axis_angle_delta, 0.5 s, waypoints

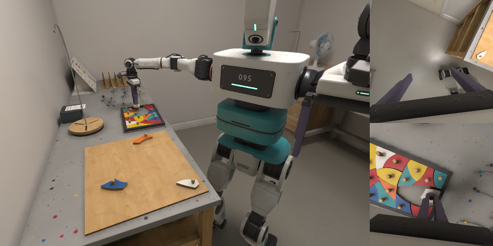R 59 -789 70, 0 0 -100, -31 -95 0, 13. L 409 318 310, 0 0 -100, 0 -100 0, 128. Base. Camera 850 295 573, -69 -57 -46, -63 78 -2

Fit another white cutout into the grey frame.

right position: 0.0 -0.1 -2.3; rotation: -0.62 -0.75 0.23 0.1; gripper: 0.0
left position: 0.0 0.0 0.0
base: 0.0 0.0 0.0
